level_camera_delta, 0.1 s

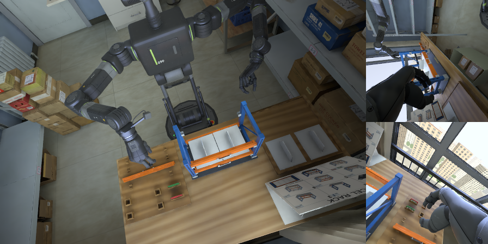R -291 770 237, 11 99 2, 28 -1 -96, 31, tips 14 24 125, 24 69 126, 7 70 126, -10 40 66, -21 39 60. L 189 897 605, 20 64 -74, 96 0 27, 24, tips 15 -27 125, 23 -66 126, 6 -66 126, -10 -40 66, -22 -39 59. Base. Camera 1069, -17 88 44, 98 19 0

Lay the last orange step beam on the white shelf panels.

R467558497501500499500t500500500r500500500l500500500 L500500500500500500501t500501500i500500500r500500500l500499500
